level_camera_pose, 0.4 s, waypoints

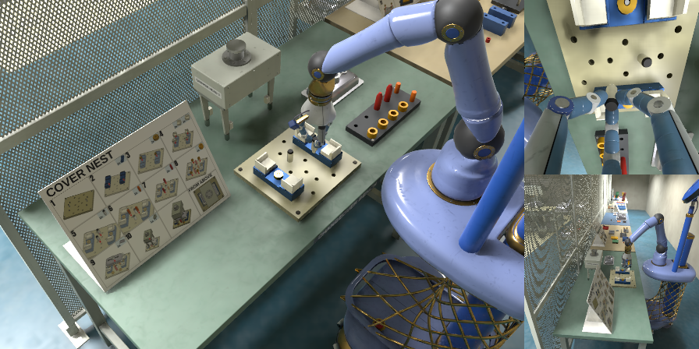R 149 1017 987, 1 100 0, -19 0 98, 11, tips 0 -14 146, 12 7 146, -11 7 146. Base. Camera 1146, 0 76 65, 100 0 0
R537754497501600500481500598011t500500500i500500500m500500500 B500500500

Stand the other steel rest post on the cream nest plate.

R533767492500600499473501596000t500520489i477485482m524485482
